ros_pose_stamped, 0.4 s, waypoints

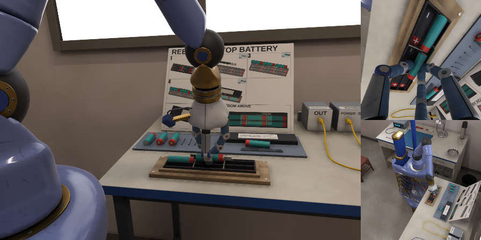R 397 -233 38, 26 2 -96, 96 1 26, 12, tips 0 -27 146, 8 4 147, -5 4 147. Base. Camera -195 -334 315, 91 27 -31, 26 -96 -5
pose: {position: {x: 0.3968, y: -0.2326, z: 0.0377}, orientation: {x: 0.696, y: 0.705, z: 0.100, w: 0.089}}
gripper: {position: 0.0116}
thumb: {thumb_x: 0.0000, thumb_y: -0.0267, thumb_z: 0.1463}
index: {index_x: 0.0078, index_y: 0.0037, index_z: 0.1465}
middle: {middle_x: -0.0046, middle_y: 0.0041, middle_z: 0.1466}
base: {forward: 0.0000, left: 0.0000, turn_left: 0.000}

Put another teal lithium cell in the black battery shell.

pose: {position: {x: 0.3984, y: -0.2334, z: 0.0471}, orientation: {x: 0.703, y: 0.699, z: 0.099, w: 0.089}}
gripper: {position: 0.0235}
thumb: {thumb_x: 0.0000, thumb_y: -0.0328, thumb_z: 0.1463}
index: {index_x: 0.0152, index_y: 0.0084, index_z: 0.1459}
middle: {middle_x: -0.0130, middle_y: 0.0086, middle_z: 0.1465}
base: {forward: 0.0001, left: -0.0001, turn_left: -0.001}
